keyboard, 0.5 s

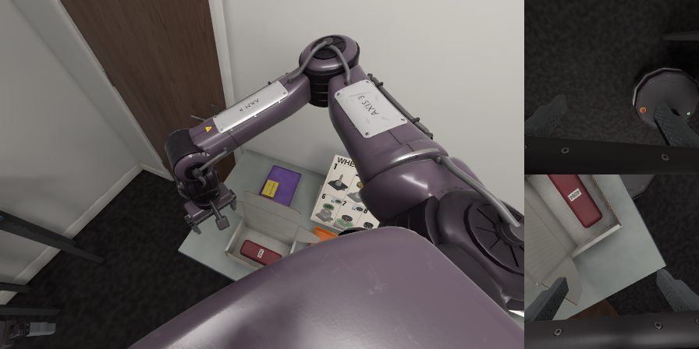R -135 550 239, -2 100 1, -78 -1 -62, 110. L -560 600 -54, 0 100 0, 86 0 50, 110. Base. Head -30 54. Camera 1646, 0 81 59, 100 0 0

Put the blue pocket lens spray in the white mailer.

R> d13 f2 w97 k8 e18 L> w1
